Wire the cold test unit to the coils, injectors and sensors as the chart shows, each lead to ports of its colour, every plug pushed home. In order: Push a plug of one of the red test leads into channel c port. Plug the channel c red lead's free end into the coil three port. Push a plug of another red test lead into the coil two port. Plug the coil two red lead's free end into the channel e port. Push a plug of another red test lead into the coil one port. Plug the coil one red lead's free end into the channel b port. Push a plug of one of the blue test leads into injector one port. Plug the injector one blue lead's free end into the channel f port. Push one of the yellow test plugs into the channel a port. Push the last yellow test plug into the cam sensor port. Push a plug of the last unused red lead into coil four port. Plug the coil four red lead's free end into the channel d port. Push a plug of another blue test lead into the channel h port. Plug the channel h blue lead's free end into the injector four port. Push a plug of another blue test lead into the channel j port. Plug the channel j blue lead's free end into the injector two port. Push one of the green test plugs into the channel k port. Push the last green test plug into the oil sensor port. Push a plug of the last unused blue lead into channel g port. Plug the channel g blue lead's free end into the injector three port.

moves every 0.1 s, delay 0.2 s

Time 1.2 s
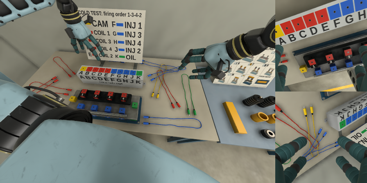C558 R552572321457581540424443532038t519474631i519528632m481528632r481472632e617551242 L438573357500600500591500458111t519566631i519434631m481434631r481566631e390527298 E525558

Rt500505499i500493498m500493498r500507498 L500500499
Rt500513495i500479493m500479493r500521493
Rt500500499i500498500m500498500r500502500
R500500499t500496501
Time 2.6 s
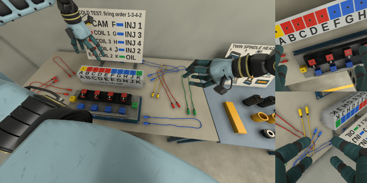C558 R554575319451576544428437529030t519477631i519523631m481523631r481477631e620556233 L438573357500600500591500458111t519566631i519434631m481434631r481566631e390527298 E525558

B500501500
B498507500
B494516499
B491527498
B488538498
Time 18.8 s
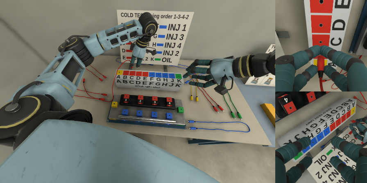C558 R554575319451575544428437529030t519477631i519523631m481523631r481477631e619555232 L493599364472596502491500400000t519504630i519493631m481487631r481512631e439558334 E525558

hold
L500505499t500482489i500527482m500529483r500471483
L499512499501499500500t500474482i500537469m500540470r500461470e498498500
L498519499t500474481i500538468m500540469r500460469e496495500
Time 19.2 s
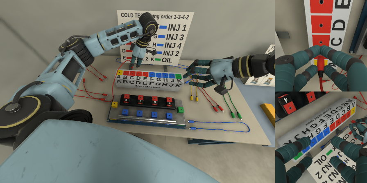C558 R554575319451575544428437529030t519477631i519523631m481523631r481477631e619556232 L494599364473596502491500400000t519504630i519493630m481488631r481511631e439559334 E525558

L498522499501498500500e496494500
L499520499t500475482e498496500
L499516499e499497500
L499512499e499496500
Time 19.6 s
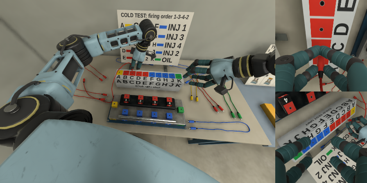C558 R554575319451575544428437529030t519477631i519523631m481523631r481477631e619556232 L493606364472596503493501400000t519503629i519494630m481488630r481511630e438557334 E525558

L499509499e499495500
hold
L500502499
hold
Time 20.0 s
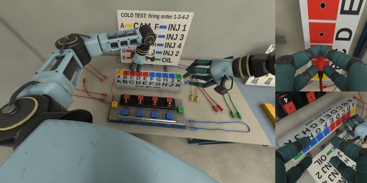C558 R554575319451575544428437529030t519477631i519523631m481523631r481477631e619556232 L493610364472596503493501400000t519503629i519494630m481488630r481511630e437556334 E525558

hold
hold
L500502499
L501504499
L501507499
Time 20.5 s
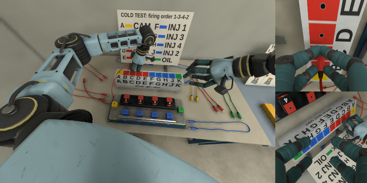C558 R554575319451575544428437529030t519477631i519523631m481523631r481477631e619556232 L493610364472596503493501400000t519503629i519494630m481488630r481511630e437556334 E525558

L502509499
L501511499
L500512500
L499511500500500499500
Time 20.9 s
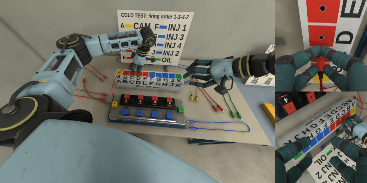C558 R554575319451575544428437529030t519477631i519523631m481523631r481477631e619556233 L494611364472596503493501400000t519503629i519494630m481488630r481511630e439556335 E525558

hold
hold
hold
L499501500
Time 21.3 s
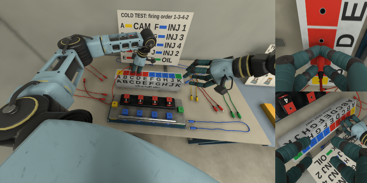C558 R554575319451575544428437529030t519477631i519523631m481523631r481477631e619556233 L494613365472596503493501400000t519503629i519494630m481488630r481510630e439557335 E525558

L499496500
L499496500
L499496499
hold
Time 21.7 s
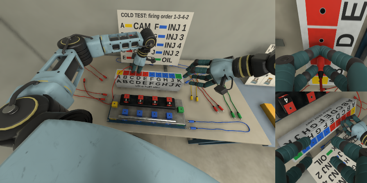C558 R554575319451576544428437529030t519477631i519523631m481523631r481477631e619556232 L494612364472596503493501400000t519503629i519494630m481488630r481511630e438556334 E525558

hold
hold
hold
R508495497502503501500
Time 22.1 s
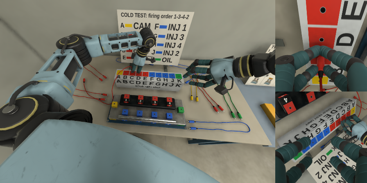C558 R554575319451576544428437529030t519477631i519523631m481523631r481477631e619555232 L494612364473596503493501400000t519503629i519494630m481488630r481511630e438556334 E525558

R517489495504506503500
R528482493507509506500
R536477491508512508500
R543473491510514509500
R547472490511515510500
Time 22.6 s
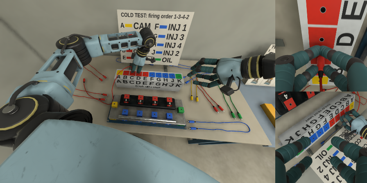C558 R562570317452570553435431531030t519477631i519523631m481523631r481477631e621555223 L494612364473596503493501400000t519503629i519494630m481488630r481511630e438556334 E525558

R549471490511515511500
R549470490511515512500
R549470491512515512500
R549470491512514512500
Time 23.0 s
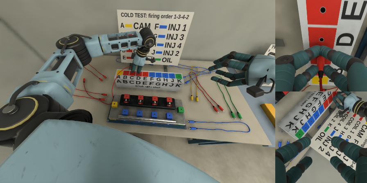C558 R578560315455556569450420532030t519477631i519523631m481523631r481477631e621552206 L494612364473596503493501400000t519503629i519494630m481488630r481511630e438556334 E525558

R549470491512514512500
R549470491512513513500
R548471491512512513500
R545473491512511513500
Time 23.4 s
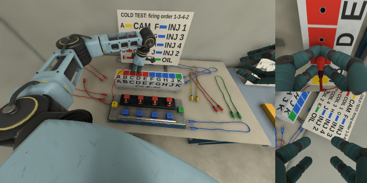C558 R593551313459542581465411528030t519477631i519523631m481523631r481477631e617548193 L494612364473596503493501400000t519503629i519494630m481488630r481511630e438556334 E525558

R538477492510510511500
R530482494508508509500
R518488496505505505500
hold
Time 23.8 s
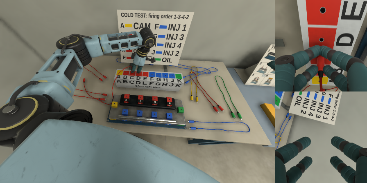C558 R609541311466524591482403519030t519477631i519523631m481523631r481477631e615546187 L494612364473596503493501400000t519503629i519494630m481488630r481511630e438556334 E525558

R502497498
R500499499501500500500
hold
hold
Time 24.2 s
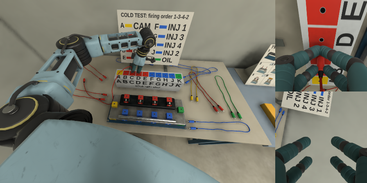C558 R611540310467521592485403517030t519477631i519523631m481523631r481477631e614546186 L494612364473596503493501400000t519503629i519494630m481488630r481511630e438556334 E525558

hold
Lt500479485i500534473m500536474r500464474
Lt500494495i500517489m500520489r500480489
Lt500513501i500493499m500498499r500503499
Lt500519502i500483501m500489501r500512501
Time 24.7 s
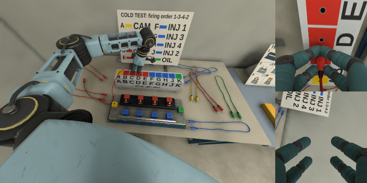C558 R611540310467521592485403517030t519477631i519523631m481523631r481477631e614546186 L494612364473596503493501400000t519505629i519494629m481488630r481511630e438556334 E525558

Lm500488501r500513501
Lm500489501r500511501
Lm500496501r500505501
Lm500499500r500501500
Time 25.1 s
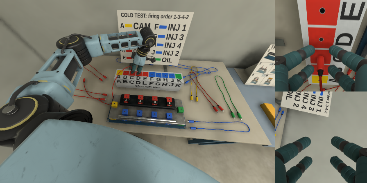C558 R611540310467521592485403517030t519477631i519523631m481523631r481477631e614546187 L494611364473596503493501400026t519522631i519479631m481477631r481522631e438556334 E525558

L501496500m500501500
L505488499
L507475498e509486502
Re501501501 L507460498e508471501
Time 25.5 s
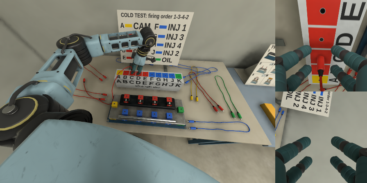C558 R611540310467521592485403517030t519477631i519523631m481523631r481477631e614546186 L495609364473596503493501400029t519523631i519477631m481477631r481524631e439556334 E525558

L505449498e507459500
L503442499e506451497
L502440499e508448494
L502440499e510448491
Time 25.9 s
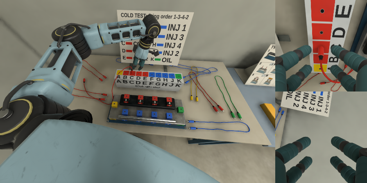C558 R611540310467521592485403517030t519477631i519523631m481523631r481477631e614546186 L497595364473596503493501400029t519523631i519477631m481477631r481524631e441544334 E525558

L503440498e512450488
L503440498e513450484
L502450498e512460485
L500468499e509475490
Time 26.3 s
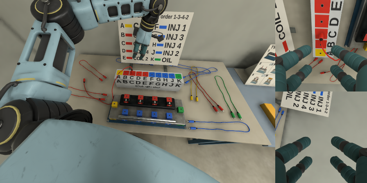C558 R611540310467521592485403517030t519477631i519523631m481523631r481477631e614546186 L499573364473596503493501400029t519523631i519477631m481477631r481524631e443527331 E525558

hold
hold
hold
hold
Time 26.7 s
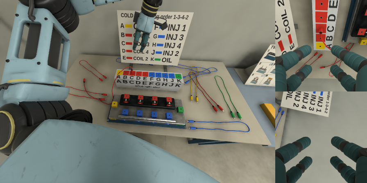C558 R611540311467521592485403517030t519477631i519523631m481523631r481477631e614546187 L499567364473596503493501400029t519523631i519477631m481477631r481524631e445521328 E525558

hold
hold
hold
hold
hold
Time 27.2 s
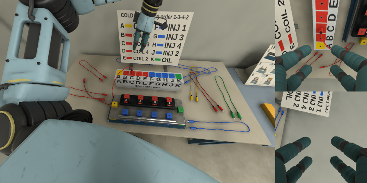C558 R611540310467521592485403517030t519477631i519523631m481523631r481477631e614546186 L499567364473596503493501400029t519523631i519477631m481477631r481524631e445521328 E525558

L498479499e505487493
L498457499e511475486
L498439499e516469481
L499438498e519471480
L499455498
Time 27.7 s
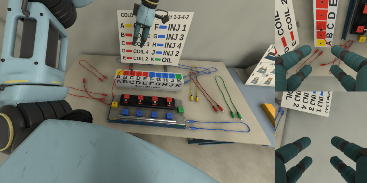C558 R611540310467521592485403517030t519477631i519523631m481523631r481477631e614546186 L499556364473596503493501400029t519523631i519477631m481477631r481524631e448514324 E525558

L499476499
hold
hold
R498499499
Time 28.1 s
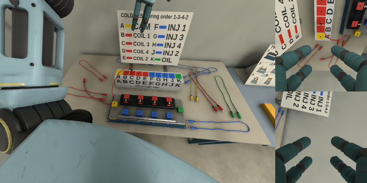C558 R611540311467521592485403517030t519477631i519523631m481523631r481477631e614546187 L499545364473596503493501400029t519523631i519477631m481477631r481524631e451509321 E525558

hold
L499500498500500499500
L503502496498499495500
L510505491494497488500e493501501
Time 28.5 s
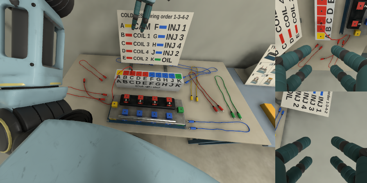C558 R611540310467521592485403517030t519477631i519523631m481523631r481477631e614546186 L499545363473596503493501400029t519523631i519477631m481477631r481524631e451509321 E525558

L519507484488493478500e487502502
L529504475482488469500e480504503
L539494466475482460500e472506504
L546477460467476454500e467509505
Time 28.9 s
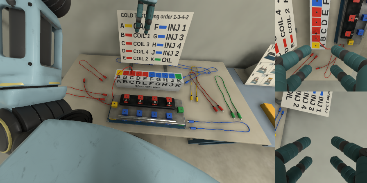C558 R611540310467521592485403517030t519477631i519523631m481523631r481477631e614546186 L505547359493599491499491400029t519523631i519477631m481477631r481524631e447510321 E525558

L547455459458471450500e463511505
L542431465449467450500e460513503
L530411476441466452500e459515501
L514399491436468456500e460517500
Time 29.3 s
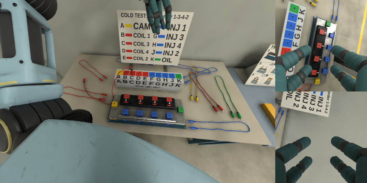C558 R611540310467521592485403517030t519477631i519523631m481523631r481477631e614546186 L523535345550576459511447416029t519523631i519477631m481477631r481523631e436512323 E525558

L498397507434472461500e462518499
L484404520436477467500e465517498
L476418527442483472500e470516497
L474437528451488478500e476514497
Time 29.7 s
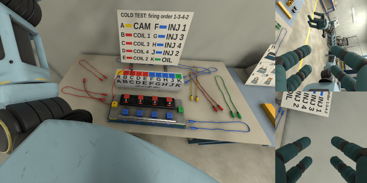C558 R611540310467521592485403517030t519477631i519523631m481523631r481477631e614546186 L527501344587509452496403475029t519523631i519477631m481477631r481523631e423517322 E525558

L477457523463492484500e482511497
L484475515477496490500
L491488507
L496495502
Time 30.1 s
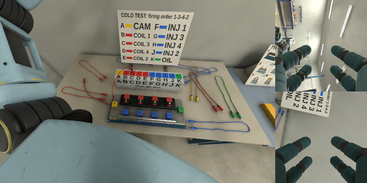C558 R611540310467521592485403517030t519477631i519523631m481523631r481477631e614546186 L519482353590470468476405521029t519523631i519477631m481477631r481523631e417520321 E525558

hold
hold
hold
L499478499
L499456499
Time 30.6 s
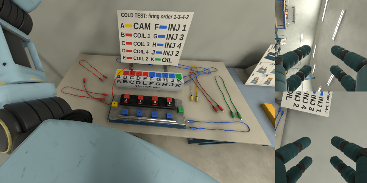C558 R611540310467521592485403517030t519477631i519523631m481523631r481477631e614546186 L519481354590469469475406523029t519523631i519477631m481477631r481523631e416521321 E525558

L499439499
L499438498e527473494
L499455498
L499475498
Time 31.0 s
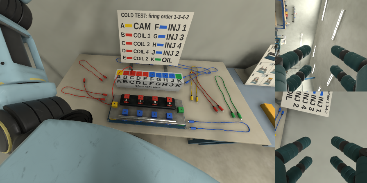C558 R611540310467521592485403517030t519477631i519523631m481523631r481477631e614546186 L519465354590469468476406523029t519523631i519477631m481477631r481523631e423514320 E525558

hold
hold
hold
hold
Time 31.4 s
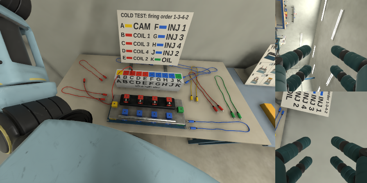C558 R611540310467521592485403517030t519477631i519523631m481523631r481477631e614546187 L519459354590469468475406523029t519523631i519477631m481477631r481523631e426511319 E525558

L499500498499500500500
L500502499497500500500
L503505502494502500500
L506508505489503500500e503510508
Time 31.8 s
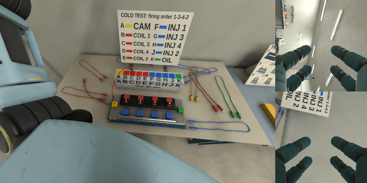C558 R611540310467521592485403517030t519477631i519523631m481523631r481477631e614546186 L519459354590468469475406524029t519523631i519477631m481477631r481523631e425511319 E525558

L510512507484505500500e504515512
L513517510478506500500e503520514
L514520512473507500500e503524516
L514523514468509500500e503530517
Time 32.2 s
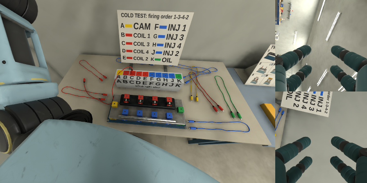C558 R611540310467521592485403517030t519477631i519523631m481523631r481477631e614546186 L523463356588464470477412541029t519523631i519477631m481477631r481523631e426515322 E525558

L513526516464510500500e503535518
L510529519460511499500e502540517
L505530522456512498500e500545516
L500531525453512497500e499549514
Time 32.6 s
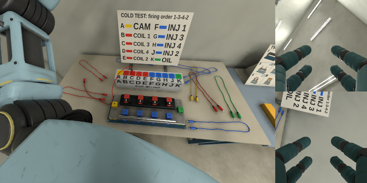C558 R611540310467521592485403517030t519477631i519523631m481523631r481477631e614546186 L528471362585453478484435574029t519523631i519477631m481477631r481523631e427526328 E525558

L493533528450512496500e496553511
L485535532448512494500e492555506
Re501500501 L477537536447511492500e489557501
L468539538447510490500e486557495
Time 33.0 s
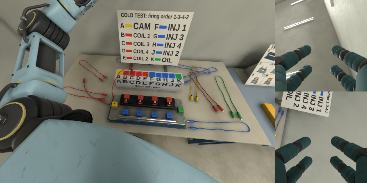C558 R611540310467521592485403517030t519477631i519523631m481523631r481477631e614546186 L527482372582442497495487599029t519523631i519477631m481477631r481523631e425543331 E525558

L460542540447508489500e483558489
L451545540448506487500e480554484
L443547538449504485500e477551478
L437548535450501484500e475546473
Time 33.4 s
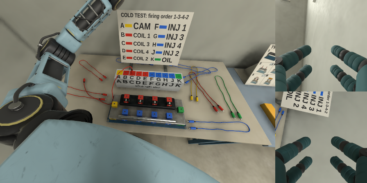C558 R611540310467521592485403517030t519477631i519523631m481523631r481477631e614546186 L515496386576441526507548588029t519523631i519477631m481477631r481523631e419562328 E525558

L433549530453499483500e474541470
L430548525455497482500
L429546519459494482500
L430542512462492482500e473522464
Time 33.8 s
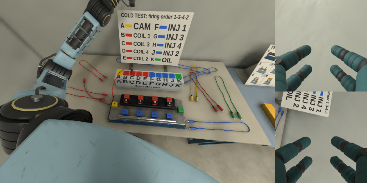C558 R611540310467521592485403517030t519477631i519523631m481523631r481477631e614546186 L493513398566452557520585548029t519523631i519477631m481477631r481523631e409576319 E525558

L432539506465490483500e474516464
L436534500469488483500e475510466
L440528496473487484500e478506468
L446523492476487485500e480502471
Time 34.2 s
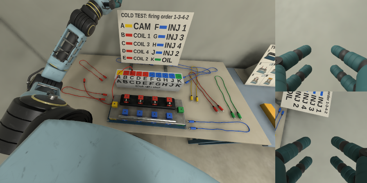C558 R611540310467521592485403517030t519477631i519523631m481523631r481477631e615546187 L468528401550472582537592509029t519523631i519477631m481477631r481523631e399581306 E525558

L453518490480487486500e482498474
L460515488483488487500e483495477
L466511487486489489500e485493480
L472508487489490491500e488492483
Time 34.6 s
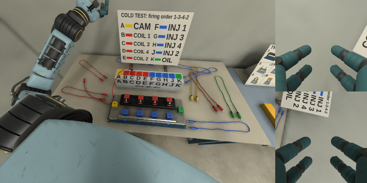C558 R611540311467521592485403517030t519477631i519523631m481523631r481477631e615546187 L453534399536485592550587495029t519523631i519477631m481477631r481523631e392581297 E525558

L477505488491491492500e490492487
L483503490493492494500e492493490
L487502492495494496500e494494493
L492501495497496497500e496495496
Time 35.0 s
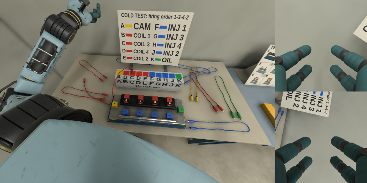C558 R611540311467521592485403517030t519477631i519523631m481523631r481477631e615546187 L445537396525493597559580491029t519523631i519477631m481477631r481523631e388579291 E525558

L495500497
hold
hold
hold
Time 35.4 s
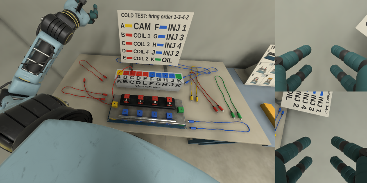C558 R611540311467521592485403517030t519477631i519523631m481523631r481477631e615546187 L442538394521495598561579491029t519523631i519477631m481477631r481523631e387578290 E525558

hold
hold
L500499498
L501499498
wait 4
L497503500499500499500
